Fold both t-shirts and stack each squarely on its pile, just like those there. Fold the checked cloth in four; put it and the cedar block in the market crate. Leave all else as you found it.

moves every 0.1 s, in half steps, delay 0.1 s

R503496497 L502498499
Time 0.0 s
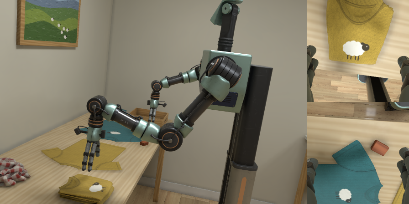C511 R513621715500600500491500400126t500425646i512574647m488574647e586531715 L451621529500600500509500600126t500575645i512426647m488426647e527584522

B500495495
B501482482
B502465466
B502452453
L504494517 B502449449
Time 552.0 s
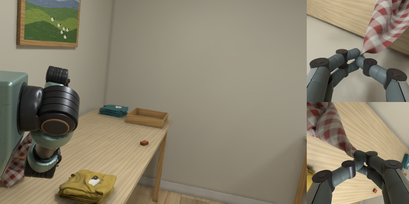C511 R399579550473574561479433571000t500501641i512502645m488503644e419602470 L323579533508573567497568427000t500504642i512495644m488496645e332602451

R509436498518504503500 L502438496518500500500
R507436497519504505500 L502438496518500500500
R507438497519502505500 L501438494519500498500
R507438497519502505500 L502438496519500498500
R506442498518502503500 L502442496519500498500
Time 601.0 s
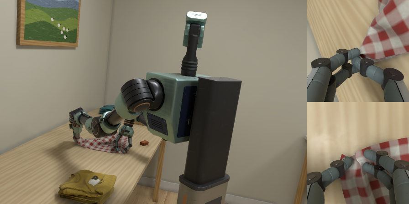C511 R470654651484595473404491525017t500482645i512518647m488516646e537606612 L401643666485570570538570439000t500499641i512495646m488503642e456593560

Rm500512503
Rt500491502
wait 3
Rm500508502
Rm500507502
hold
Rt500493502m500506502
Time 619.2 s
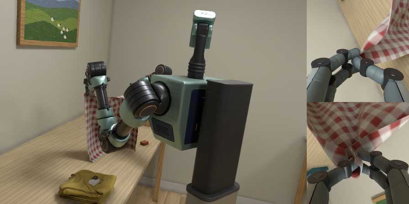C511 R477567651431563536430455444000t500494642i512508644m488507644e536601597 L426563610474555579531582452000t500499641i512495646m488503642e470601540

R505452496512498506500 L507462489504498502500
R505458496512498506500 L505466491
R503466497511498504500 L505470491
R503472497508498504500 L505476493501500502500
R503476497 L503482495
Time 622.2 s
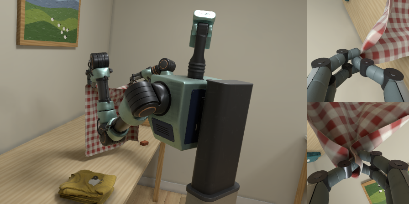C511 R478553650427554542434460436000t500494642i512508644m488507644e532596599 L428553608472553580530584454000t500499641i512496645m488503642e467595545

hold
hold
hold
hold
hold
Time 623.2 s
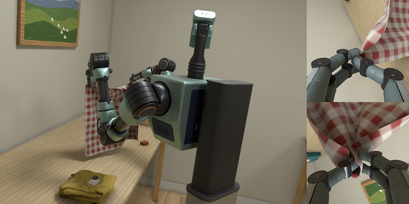C511 R478553650427554542434460436000t500494642i512508644m488507644e532596599 L428553608472553580530584454000t500499641i512496645m488503642e467595545

hold
hold
hold
hold
hold
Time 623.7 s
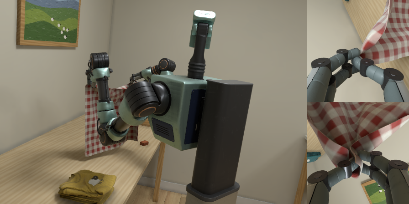C511 R478553650427554542434460436000t500494642i512508644m488507644e532596599 L428553608472553580530584454000t500499641i512496645m488503642e467595545

hold
hold
hold
hold
hold
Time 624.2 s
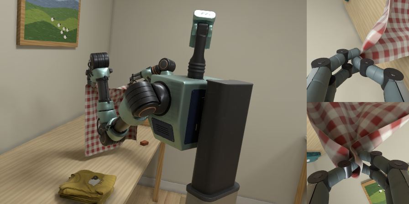C511 R478553650427554542434460436000t500494642i512508644m488507644e532596599 L428553608472553580530584454000t500499641i512496645m488503642e467595545

hold
hold
hold
hold
hold
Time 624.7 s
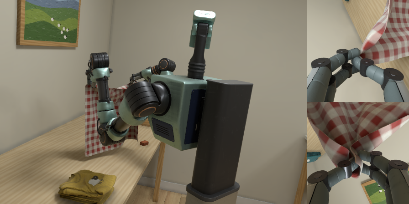C511 R478553650427554542434460436000t500494642i512508644m488507644e532596599 L428553608472553580530584454000t500499641i512496645m488503642e467595545

hold
hold
hold
hold
hold
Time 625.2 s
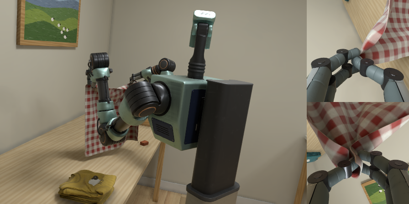C511 R478553650427554542434460436000t500494642i512508644m488507644e532596599 L428553608472553580530584454000t500499641i512496645m488503642e467595545

R500500503502498499500 L497502500500498500500
R498504507505496496500 L494506502498496501500
R496508514508496494500 L489510506496496501500
R494512518508494491500 L485514510494494502500
R489516522510492490500 L479518512494492502500
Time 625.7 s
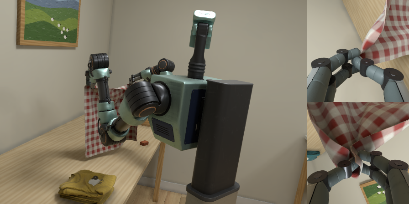C511 R477555653428555542434464434000t500494642i512508644m488507644e533596601 L426554609471555578531583453000t500499641i512496645m488503642e467596545

R485520525510490487500 L477524516491492502500
R481526531510492487500 L475526520491492502500
R478528530507496487500 L473528524490494500500
R477530529504498489500 L473532527492494499500
R474530529498502491500 L473534527492494496500t500485491
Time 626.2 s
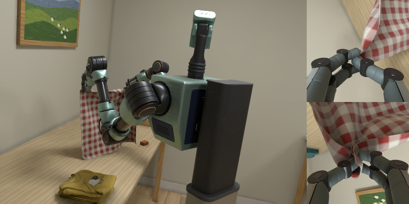C511 R471563661432561541435477427000t500494642i512508644m488506644e535595604 L418563615465561571533579448000t500499641i512496645m488503642e469595546

R474532529495506494500 L474534529493496495500
R473534530493508495500 L474534531493498495500m500511494
R473536527492508496500 L476534530495498497500i500518491
R473536527492508496500 L476534530495498497500
R474536529493508498500 L476536530496498495500
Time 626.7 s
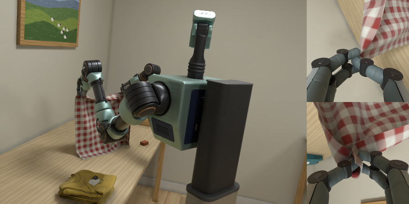C511 R464572669438567541430476433000t500494642i512508644m488506644e534593605 L411572624466567566538574445000t500499641i512496646m488503643e466593546

R474536529495508497500 L476536530496498495500t500484490i500518490
R474536529495506497500 L476534527496496498500
R476534527497504497500 L476534527496496498500
R477536529499504498500 L476536527m500512494
R476536527502504499500 L476536527497496500500
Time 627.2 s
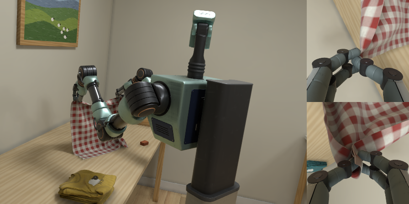C511 R457583677442570541426476437000t500494642i512508644m488506644e533591607 L404583632466570563542571443000t500499641i512496646m488503643e463591547

R475536526 L476536527498496501500
R475536526 L476536527501496502500
R477538526503502500500 L477538526
R477538526 L477538526503498503500
R477536526504502502500 L477536526503498503500
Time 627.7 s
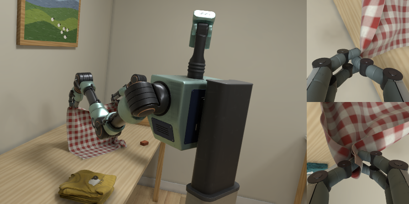C511 R450593685443570543425477439000t500494642i512508644m488506644e533589609 L398593640464570561543571444000t500499641i512496646m488503643e461589547

R479534525 L479536525504498505500
R482534522504500505500 L482532522
R484530518504500505500 L484530518504500502500m500512493
R487524516503502503500 L486522514504500502500
R489518512503502503500 L489520512504498502500
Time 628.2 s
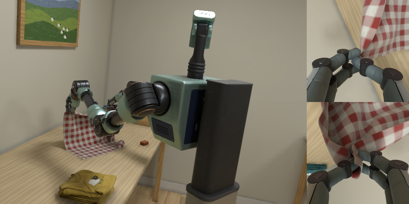C511 R445601691442568545425477438000t500494642i512508644m488506644e533588611 L393601645462568563542573446000t500499641i512496646m488503643e460587548

R494514508 L491514508
R497510505 L494508505501500502500
L498502501
hold
hold
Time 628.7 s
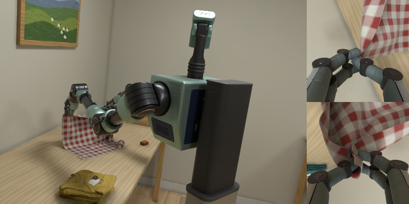C511 R443604693442567546425476439000t500494642i512508644m488506644e533586612 L391604648461567564541574447000t500499641i512496646m488503643e459586548

hold
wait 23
R503502497499500498500 L506502495499498498500
R503508497499498496500 L510506490497498497500
R506512498497496493500 L516512485493498495500
R507516497494496489500 L519516479492496494500
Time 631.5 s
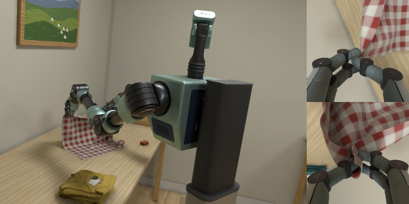C511 R444606693443568545425477438000t500494642i512508644m488506644e533586612 L392606646461568562543573447000t500499641i512496646m488503643e460587548

R511524494491496486500 L527520476489494493500
R514530491490494485500 L531526472487494490500i500518490
R516532492490494482500 L534528472486494489500
R519530492489494480500 L533530471486492489500
R520532489490494482500 L534532469486492489500
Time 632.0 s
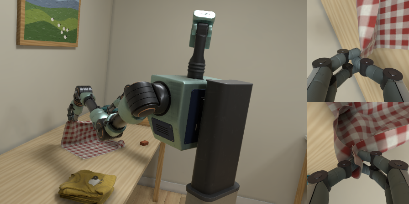C511 R447615691452580536425483436000t500494642i512508644m488506644e532581615 L399614639465578551552562441000t500499642i512496646m488503643e464592547

R521532488492492484500 L536532471486494489500
R524532485492492484500 L537534473486496489500i500511494
R526530484492492484500 L535532474487496487500
R528530480495492484500 L537534473486496486500t500489494i500507497m500508496
R529530479495492484500 L535532474487494484500t500490494i500506497
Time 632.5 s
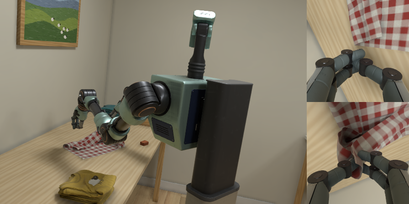C511 R453624688462589527427490432000t500495642i512508644m488506644e532580616 L409623632472587540561548437000t500498641i512503643m488503643e469595546

R529532476493492485500 L535532474487494484500t500491495i500505497m500506497
R529534479493494485500 L534534475487496484500t500495498i500503499m500503499
R529534479495494484500 L534536475489496483500t500498499i500499500m500501500
R528536480495494484500t500518490 L531538475490496482500t500503501i500496502m500497501
R526536479493494485500 L530538473490494482500t500506502i500494502m500494502
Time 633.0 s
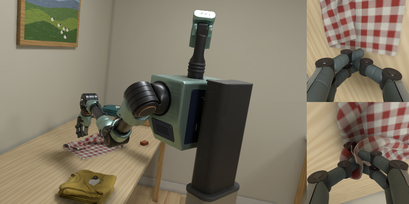C511 R460632683472594520430495428000t500495642i512508644m488506644e533582615 L417632626482594530569534436000t500498642i512501644m488501644e471597545

R526536479493496485500 L528536474490494482500t500507502i500494502
R523532481494496487500m500485493 L525532480493496485500t500506502i500495502
R517526483496496488500 L520526484494498487500t500505502m500496502
R514518486497496493500i500484493 L516520487495498491500
R511510491498498494500 L511512491498498494500t500506501i500494502m500495502
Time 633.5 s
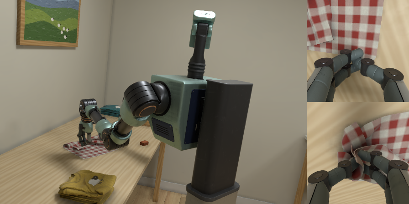C511 R465641679483598514433499426000t500495642i512508645m488506644e533583615 L423641621494597523575519437000t500499641i512500644m488500645e471599543

R508504494 L508504494497498497500
R505498496t500519489 Lt500507502i500494503
Li500493503m500494503
hold
Ri500484492 Lt500507502i500492503m500493503
hold
Lm500493503
Lt500507502i500491504m500492503
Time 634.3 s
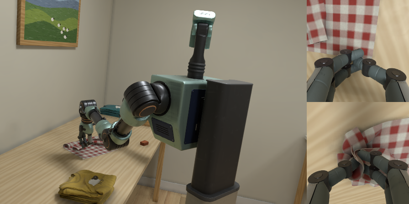C511 R466642678484598513433500426000t500495643i512508645m488507645e533583615 L424642620496598521576517437000t500501640i512501644m488500644e471599543

hold
hold
hold
Lm500492504
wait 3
B501499500
B508494500
Lm500499500 B520486500
Lm500501499 B532477500
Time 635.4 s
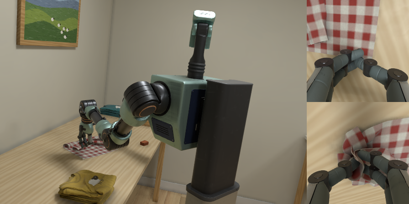C511 R466642679484598514433500426000t500495643i512508645m488507645e533583616 L424641621496598522576517437000t500502640i512501644m488493648e471599544

R502506509498500501500 Lm500502499 B537473500
L501502507t500492497i500506497m500509496 B534474500
Lt500482491i500515492m500516492 B523483500
Lt500507503i500499501m500498501 B510493500
Lt500509504
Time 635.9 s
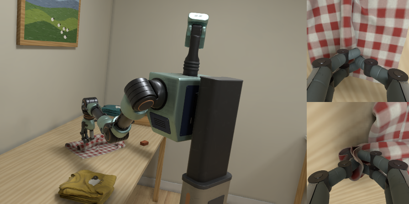C511 R464644702484598512433499426000t500495643i512508645m488507645e531584636 L422643644496598520576517437000t500502640i512497645m488498645e470599565

hold
hold
Li500500499
Lt500500501i500501499m500501500
hold
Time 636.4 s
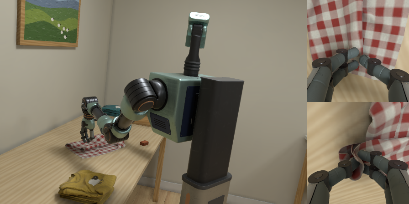C511 R464642699484598513433499425000t500495643i512508645m488507645e531583636 L422642641496598521576517437000t500511644i512494647m488494647e469599564

Lt500502500i500501499m500502499
Lt500491496i500510496m500510496
Lt500482490i500517492m500516492
Lt500478487i500518490m500518490
Lt500486492i500512494m500512493
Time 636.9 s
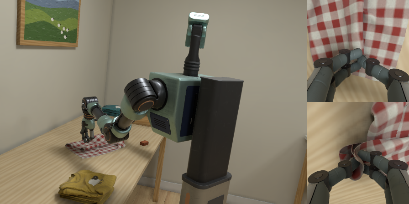C511 R464642699484598514433499425000t500495643i512508645m488507645e531583636 L422642641496598521576517437000t500506642i512501644m488501645e469599564

Lt500493497i500506497m500506497
Lt500499500i500501500m500501500
R499498496501502502500 L501498494t500500499i500499500m500499500
R492500499502502506500 L502498493t500502501i500496501m500496501
R480502501506504511500 L502500490497500500500t500507502i500489502m500489502
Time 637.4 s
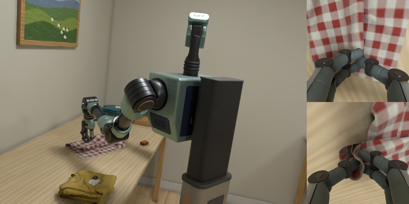C511 R464642699484598514433499426000t500495643i512508645m488507645e531583635 L422642641496598521576517437000t500507643i512500645m488500645e469599564

R471506503510508515500 L501500486494500499500t500508503i500488502m500488502
R467508501512510518500 L502500483494500499500t500508502i500489501m500489501
R464508501511510520500 L502500483496500498500
R464506501511508520500 L502502483496500498500t500504500i500494500m500494500
R463506502511508520500 L502502483494500499500
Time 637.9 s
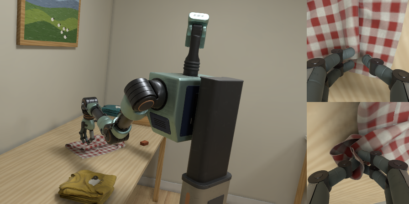C511 R455644701471593523428495431000t500495643i512508645m488507645e531586632 L422642638497598518576514436014t500516645i512486647m488486647e469600563

R468508502511508517500 L501502486494500499500t500503500i500496500m500496500
R476506502509506514500 L501500489i500498500m500498500
R484502500506504511500t500517490i500485493m500486493 L501500489497498500500t500502501i500498500m500498500
Rt500508496i500492497m500493497 L504500489497498500500
Rt500495502i500503501m500504501 L504500489496500498500t500503500i500497500m500497500
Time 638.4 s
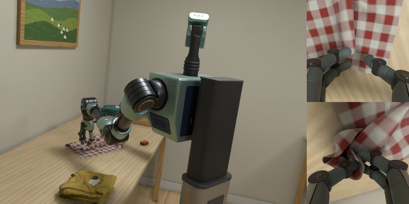C511 R448646702462587532425491434000t500495643i512508645m488507645e530587630 L422643635497599514576511436022t500520646i512481647m488481647e470601562

R503492497t500491503i500506502m500507502 L503500487496500498500
Rt500486503i500510502m500511502 L501502486494500499500t500504500i500496500m500496500
Ri500508501 L501502486
R502494496t500492500i500507500m500508500 L501502486497500500500t500504500i500496500m500496500
R503492497m500504500 L501500486496500498500
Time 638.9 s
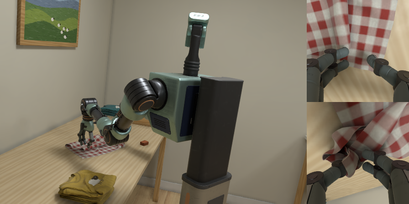C511 R448646702461587532425491434019t500481646i512517647m488517647e530588630 L422644632498599510576508436030t500524646i512477647m488477647e470601562

R503492497t500495500i500506500m500506500 L503500485494500499500t500504500i500496500m500496500
R503494497 L503500487
Rt500495500i500506500m500505500 L503502487497500500500t500503500i500497500m500496500
R503494497 L503500487496500498500
R502492496500502500500 L502500490
